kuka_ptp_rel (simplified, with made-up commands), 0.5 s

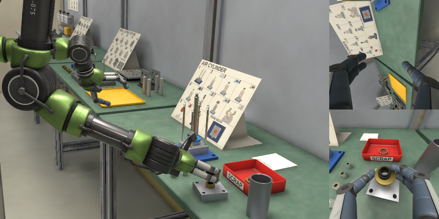R joints 27 -17 85 71 -65 2, 482 -260 72, 88 -1 -47, 4 -99 9, 36, tips 0 -27 145, 12 21 145, -12 30 147. L joints -18 -37 129 -21 -83 13, 364 225 188, 82 14 -56, -57 29 -77, 80, tips 0 49 145, 12 -47 147, -12 -48 147. Torso joints 833. Base. Camera -93 -1100 569, 43 85 -30, 90 -44 4

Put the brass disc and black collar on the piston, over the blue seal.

R: PTP_REL {A1 -15.10, A2 -2.92, A3 17.34, A4 -7.51, A5 8.19, A6 21.75}
R: GRIP(21.1)
L: GRIP(80.2)
